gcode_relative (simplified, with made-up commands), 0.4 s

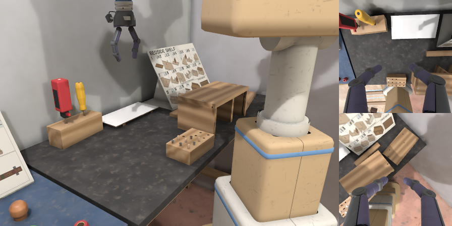R 415 -141 354, 38 0 -93, 0 -100 0, 34, tips 0 -26 146, 0 25 147. L 379 380 289, -2 0 -100, 71 -71 -1, 62, tips 0 39 146, 0 -39 146. Base. Camera -561 410 430, 92 -18 -36, -19 -98 0

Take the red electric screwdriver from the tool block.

T2 G91 G1 X-13.9 Y77.4 Z-3.3 A0.1 B-0.2 C32.0 S61.9
